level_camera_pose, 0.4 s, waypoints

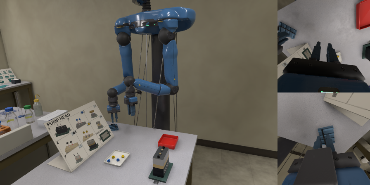R -214 578 1321, 0 100 0, -98 0 -22, 19. L -70 469 1183, 0 100 0, 58 0 -81, 24. Base. Camera 659, -1 26 96, 100 4 0
R447644580500600500402500478019 L482617546500600500558500419024 B500500500

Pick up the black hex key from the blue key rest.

R448645580500600500403500475019
